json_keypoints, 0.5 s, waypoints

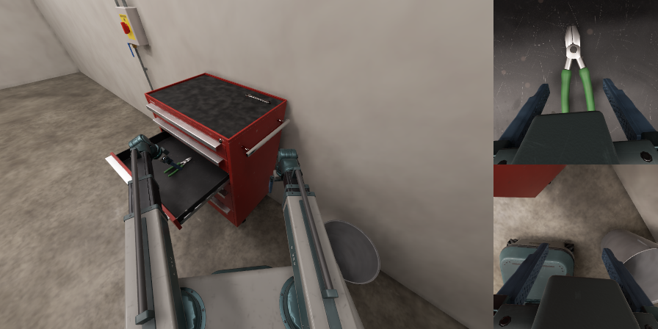R 510 -217 677, 1 -1 -100, 0 -100 1, 80. L 720 336 699, 30 -30 -90, -71 -71 0, 80. Camera 42 -7 1377, 69 -6 -73, -9 -100 0
{"right": {"points": [508.8, -216.1, 796.7, 509.7, -167.0, 676.3, 509.6, -267.0, 677.0]}, "left": {"points": [683.2, 372.1, 807.6, 684.4, 301.0, 698.8, 754.9, 371.5, 699.2]}}

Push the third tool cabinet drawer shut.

{"right": {"points": [508.9, -216.1, 796.8, 509.7, -167.0, 676.4, 509.7, -266.9, 677.1]}, "left": {"points": [540.5, 512.5, 844.3, 573.8, 409.8, 772.1, 644.1, 480.5, 772.6]}}
